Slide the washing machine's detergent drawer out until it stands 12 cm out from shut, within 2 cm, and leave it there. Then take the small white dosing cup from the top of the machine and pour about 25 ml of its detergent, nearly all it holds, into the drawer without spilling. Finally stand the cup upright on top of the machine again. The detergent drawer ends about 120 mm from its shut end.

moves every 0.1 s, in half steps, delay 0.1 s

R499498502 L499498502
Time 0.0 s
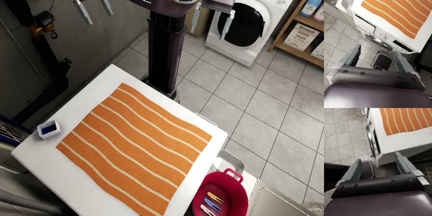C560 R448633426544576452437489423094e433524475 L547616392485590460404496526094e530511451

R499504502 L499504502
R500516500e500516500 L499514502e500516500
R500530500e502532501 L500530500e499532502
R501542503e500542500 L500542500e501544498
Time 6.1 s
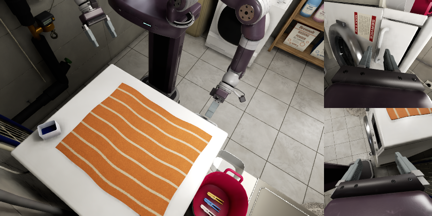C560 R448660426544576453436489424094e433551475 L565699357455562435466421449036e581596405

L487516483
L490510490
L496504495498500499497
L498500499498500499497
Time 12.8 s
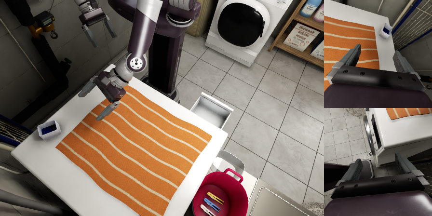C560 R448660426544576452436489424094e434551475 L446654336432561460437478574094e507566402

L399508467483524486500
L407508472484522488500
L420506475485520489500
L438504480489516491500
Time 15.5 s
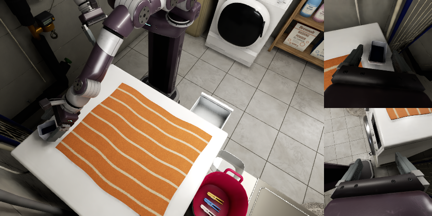C560 R448660426544576453436489424094e434551475 L411668321432565465454500589082e485595390

L496506500499500502495
hold
hold
L502498504500498500496
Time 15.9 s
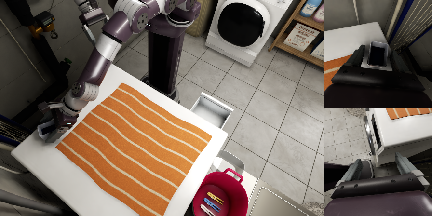C560 R448660426544576453436489424094e434551475 L410671320432564465454500589073e484599390

hold
L501498503500500500496
L502498501
L502498501500500500496
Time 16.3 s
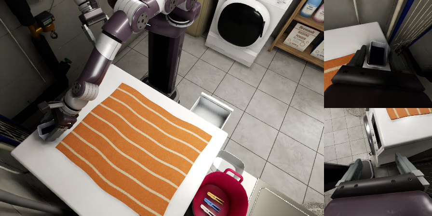C560 R448660426544576453436489424094e434551475 L410671320432564464454500589065e484598390

hold
L502498504500500500496
hold
L501498503500500500496
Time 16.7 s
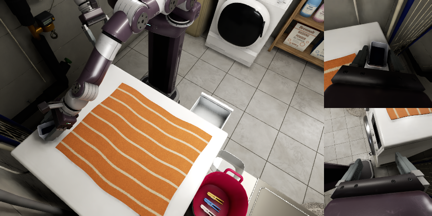C560 R448660426544576453436489424094e434551475 L410671320432564465454500589057e484599390

hold
L502498501500500500496
L503496502
L502496504500500500496
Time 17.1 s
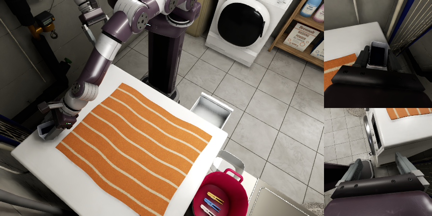C560 R448660426544576453436489424094e434551475 L410671320432565465453500589050e484599390

hold
L501498503500500500496
L502498501499500502505
hold
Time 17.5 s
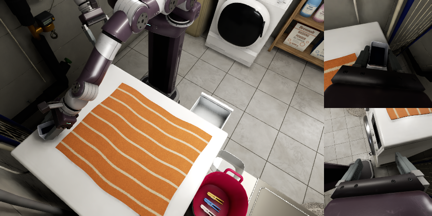C560 R448660426544576453437489424094e434551475 L410671320432565465454500589049e484599390

hold
hold
L507482504
L517466507500498500500
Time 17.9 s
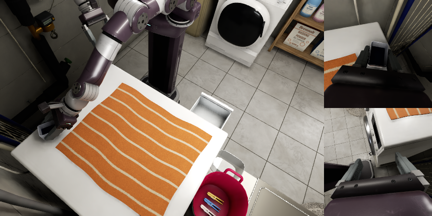C560 R448660426544576453436489424094e434551475 L410671320432564465454500589049e484599390

L537458512
L557458517501496498500
L580464521501488498500
L599476524500480500500
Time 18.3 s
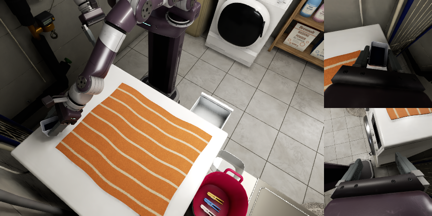C560 R448660426544576453437489423094e434551475 L417663322433564463452500588049e488588391

L606486528500478500500
L608492529501478498500
L607494527501480498500
L605494526501480498500
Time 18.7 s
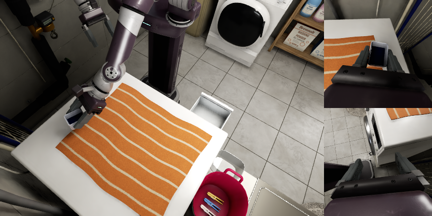C560 R448660426544576453437489423094e434551475 L438659327439564453439500579049e499576399

L607492527501480498500
L607492527501480498500
L607494527501480498500
L609494528501480498500
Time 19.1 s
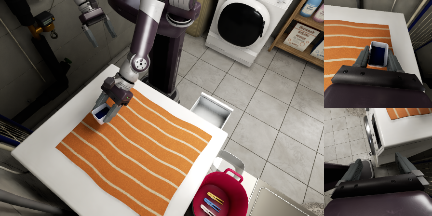C560 R448660426544576453437489423094e433551475 L461658332446564445428500569049e510569407

L607494527501482498500
L607496527501482498500
L607498527499482497500
L609498528501484494500
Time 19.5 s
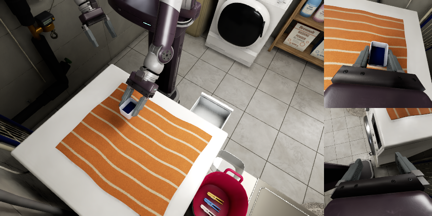C560 R448660426544576453437489423094e433551475 L484657338455564438419500559049e520565414

L608500529503488490500
L608502529504490489500
L609504528503490486500
Re502500501 L609506528503490486500e534480508
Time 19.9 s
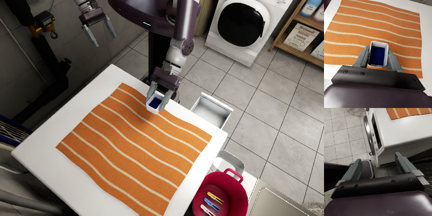C560 R448660426544576453437489423094e433551475 L507657343464567435414504551049e528561419

Re503500502 L608506529505490487500e536480505
Re503500502 L608506529505490487500e535486506
L609506530503490486500
L608508529503490486500
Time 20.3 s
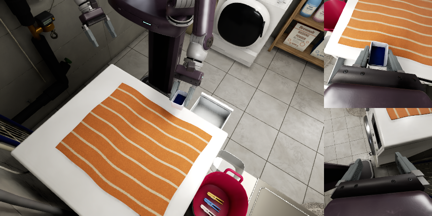C560 R448660426544576453437489424094e434551475 L533659350476573436411511545049e538557422

L608510529504488484500
L606512528506488485500
L601518528505492487500
L592522525504496489500
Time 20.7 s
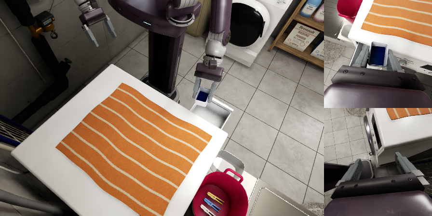C560 R448660426544576452437489424094e434551475 L552661355487576436410518539049e544557423

L579526522503496490500
L567526520502496492500
L550522517503496495500
L537516512503496495500
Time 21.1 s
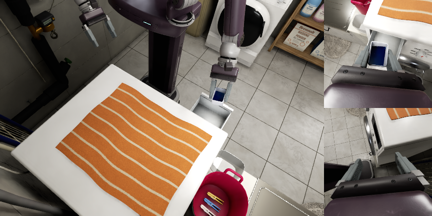C560 R448660426544576453437489423094e434551475 L570667360494578438410523538049e553561422

L519508506
hold
L501498503
hold
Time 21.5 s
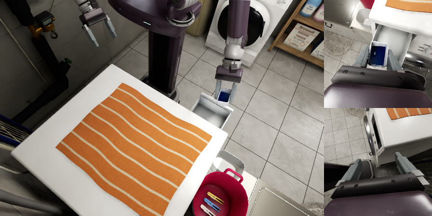C560 R448660426544576453437489424094e434551475 L575669361496579439410524536049e555563422

L499498502501502498500
L501498498503514490500
L501500494505524482500
L501502494507528479500
